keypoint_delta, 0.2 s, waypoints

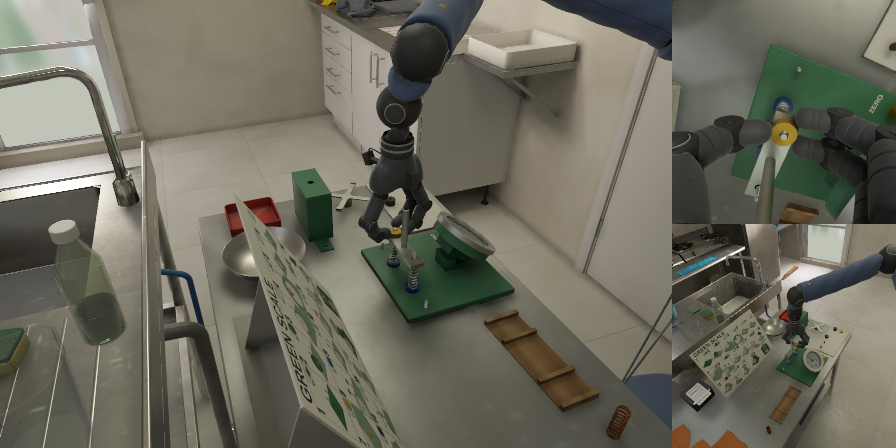R 98 558 801, 0 100 0, 80 0 60, 19, tips 0 -22 159, 15 19 160, -15 19 160. Base. Camera 650, -2 55 83, 100 3 0

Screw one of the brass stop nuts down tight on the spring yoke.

R500500497503500502496501495t500500500i500492500m500499500 B500500500
